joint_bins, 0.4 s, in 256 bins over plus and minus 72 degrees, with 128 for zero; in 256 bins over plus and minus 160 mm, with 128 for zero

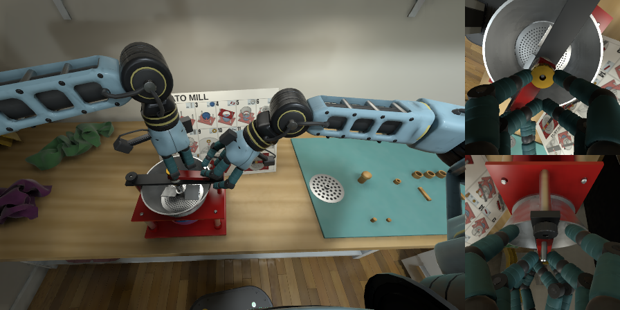R joints 94 53 -90 127 -79 49 78, 392 -7 1056, 8 67 -74, -99 12 0, 50, tips 19 -33 131, 19 33 131, -19 13 131, -19 -13 131. L joints 107 32 -93 108 -74 92 98, 409 68 1068, -1 0 -100, 93 38 0, 19, tips 19 18 130, 19 -18 131, -19 -6 126, -19 6 126. Torso joints 715. Base. Camera 131 -14 1411, 64 -11 -76, -16 -99 0

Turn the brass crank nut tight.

128 128 128 128 128 128 128 116 128 128 128 128 128 128 128 127 127 128 128 128 123 131 135 135 125 132 45 9 128 128 128 128 128 128 128 128 128 128 128 128 128 128 128 128
